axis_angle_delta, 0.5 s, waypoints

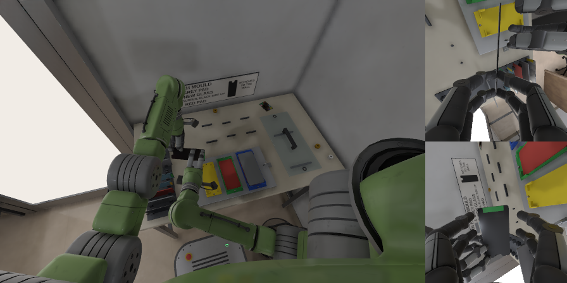R 440 -44 143, 85 -31 -43, -38 22 -90, 75, tips 18 -46 146, 18 45 147, -18 45 147, -18 -45 146. L 509 24 164, -30 12 -94, -90 30 33, 0, tips 18 7 144, 18 -5 143, -18 -6 143, -18 6 144. Base. Head -15 58. Camera 100 -19 826, 51 -14 -85, -26 -97 0

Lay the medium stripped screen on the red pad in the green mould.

right position: 0.2 1.4 0.5; rotation: -0.86 -0.45 0.26 6.1; gripper: 7.5; thumb: 0.0 0.0 0.0; index: 0.0 0.0 0.0; middle: 0.0 0.0 0.0; ring: 0.0 0.0 0.0
left position: -1.1 -1.2 0.2; rotation: -0.15 0.80 -0.58 2.8; thumb: 0.0 -2.3 -1.4; index: 0.0 3.3 -2.4; middle: 0.0 3.3 -2.4; ring: 0.0 -3.5 -2.6
base: 0.0 0.0 0.0
